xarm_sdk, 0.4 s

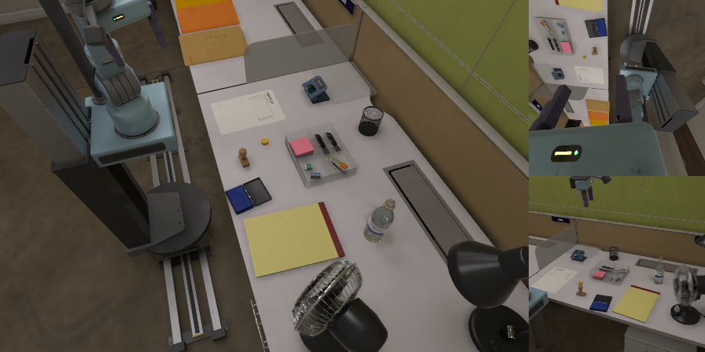R 182 -399 675, 9 -5 -99, -96 -28 -7, 72. Base. Camera 291 -945 1000, 15 56 -81, 96 -29 -3
arm.set_servo_cartesian([182.2, -398.7, 675.2, -175.8, -4.3, -73.9])
arm.set_gripper_position(850)
base.move(0.0, 0.0, 0.0)

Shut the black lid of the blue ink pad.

arm.set_servo_cartesian([190.2, -396.4, 658.1, -176.6, -4.8, -63.5])
arm.set_gripper_position(378)
base.move(0.0, -0.1, 0.0)
